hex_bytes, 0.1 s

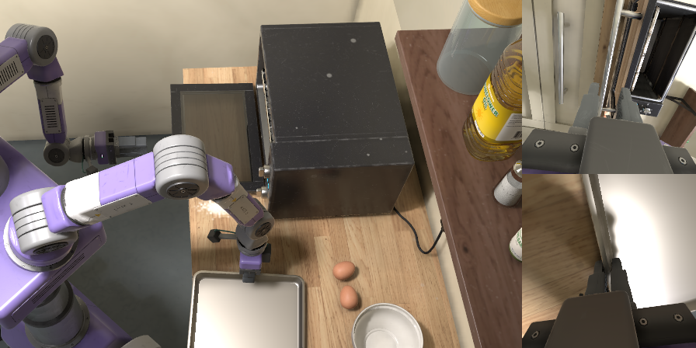R 64 1527 641, 0 98 -17, -3 -17 -98, 10. L -228 1552 1020, 99 4 12, 4 -100 0, 28. Camera 1545, 5 85 52, 100 -6 0

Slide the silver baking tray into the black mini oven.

7E983A74A7728057E2FFF801800800800800800B46
